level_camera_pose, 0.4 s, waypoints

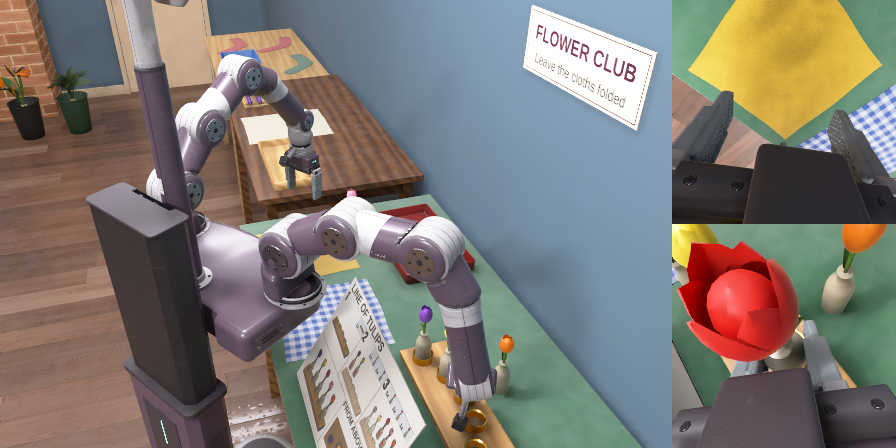R 260 968 908, 16 68 71, 98 0 -22, 37. L -121 859 1564, 0 100 0, 76 0 -65, 94. Base. Camera 1074, -2 53 85, 100 3 0
R565742477516568571598500478037 L470715641500600500576500435094 B500500500

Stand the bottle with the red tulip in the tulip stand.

R565747481516568571598500478024
